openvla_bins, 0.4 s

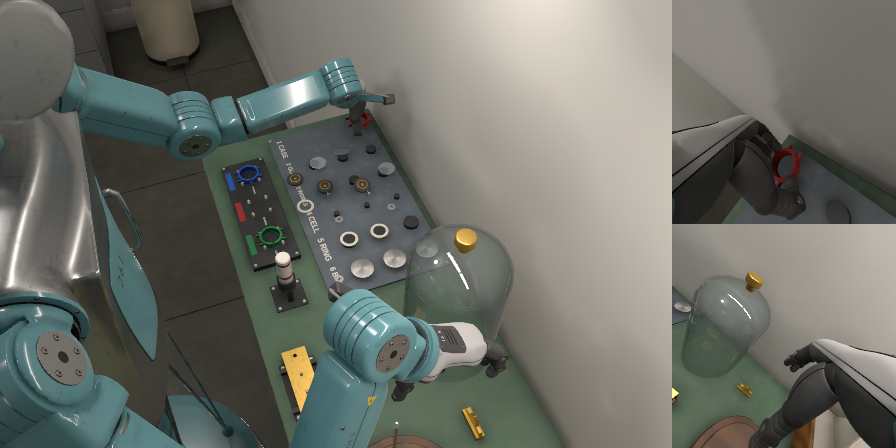R 132 187 792, 4 63 77, 94 -28 18, 96, tips 15 -12 123, 21 106 124, 4 106 125. L 49 -216 1380, 13 62 77, -1 78 -63, 22, tips 16 -20 107, 17 -72 107, 6 -43 64. Base. Camera 955, -4 -63 -77

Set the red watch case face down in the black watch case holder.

128 128 128 128 128 128 255 128 128 128 128 128 128 128 128 128 88 152 88 128 128 128 21 128 128 128 128 128 128 128 127 128 128 128 128
